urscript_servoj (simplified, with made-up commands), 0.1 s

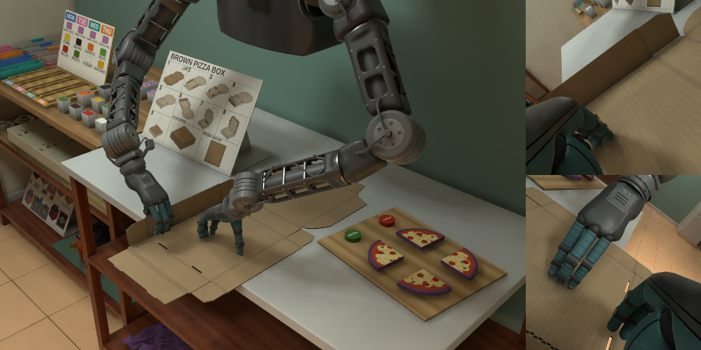R joints 21 34 -60 94 65 -50 -51, 371 -51 912, 0 1 -100, 2 100 1, 53, tips 15 13 125, 21 80 125, 4 80 125, -12 81 122. L joints 22 47 -77 102 65 -34 -49, 273 89 875, 0 -2 -100, 2 100 -2, 96, tips 15 8 123, 21 -104 125, 3 -107 124, -12 -105 122. Torso joints 592. Base. Camera 1133 1084 1793, -62 -62 -49, -71 71 0
right: servoj([0.3685, 0.5986, -1.0507, 1.6471, 1.1333, -0.8732, -0.8947])
right: rq_move(115)
right: set_thumb([0.015, 0.013, 0.125])
right: set_index([0.021, 0.080, 0.125])
right: set_middle([0.004, 0.080, 0.125])
right: set_ring([-0.012, 0.081, 0.122])
left: servoj([0.3823, 0.8123, -1.3500, 1.7853, 1.1395, -0.5944, -0.8522])
left: rq_move(0)
left: set_thumb([0.015, 0.008, 0.123])
left: set_index([0.021, -0.104, 0.125])
left: set_middle([0.003, -0.107, 0.124])
left: set_ring([-0.012, -0.105, 0.122])
set_torso([0.592])
set_base([0.000, 0.000, 0.0000])

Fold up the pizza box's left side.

right: servoj([0.3852, 0.5828, -1.0470, 1.6072, 1.1574, -0.8769, -0.9237])
right: rq_move(127)
right: set_thumb([0.015, 0.018, 0.124])
right: set_index([0.021, 0.078, 0.125])
right: set_ring([-0.012, 0.075, 0.122])
left: servoj([0.3815, 0.7994, -1.3533, 1.7697, 1.1222, -0.6032, -0.8372])
left: set_thumb([0.015, 0.005, 0.124])
left: set_middle([0.002, -0.110, 0.125])
set_base([0.000, 0.000, 0.0002])
